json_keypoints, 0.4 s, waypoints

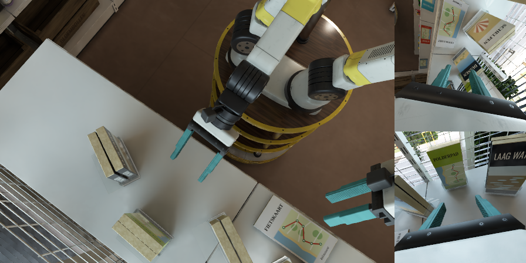R 605 -37 119, 82 -6 -58, -7 -100 0, 80. L 519 273 249, 55 -35 -75, 83 16 53, 50. Camera 680 49 939, -19 -14 -97, -57 82 -1
{"right": {"points": [507.1, -30.3, 187.7, 608.5, 12.9, 118.8, 601.5, -86.8, 118.5]}, "left": {"points": [452.3, 315.5, 339.0, 547.8, 278.9, 267.2, 489.7, 267.5, 229.9]}}

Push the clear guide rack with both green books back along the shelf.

{"done": true}
